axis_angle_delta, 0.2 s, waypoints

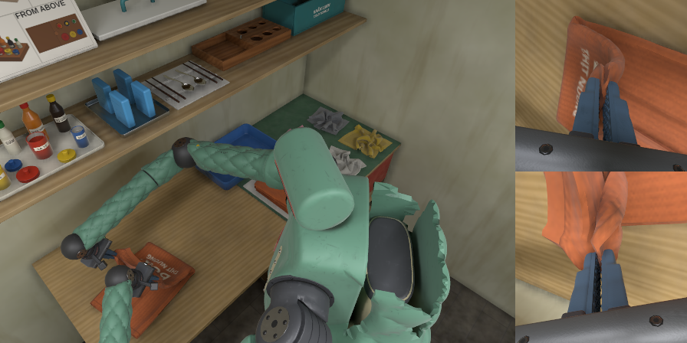R 813 -101 172, -17 -45 -88, 31 82 -48, 4. L 613 -37 170, -18 -50 -85, 29 79 -53, 6. Base. Camera 94 573 1440, 15 -69 -71, -98 -21 0

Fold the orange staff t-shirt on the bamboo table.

right position: 1.2 3.3 -3.5; rotation: -0.96 0.28 -0.01 2.3; gripper: 0.0
left position: 1.2 3.3 -3.4; rotation: -0.94 0.34 0.00 3.0; gripper: 0.4
base: 0.0 0.0 0.0
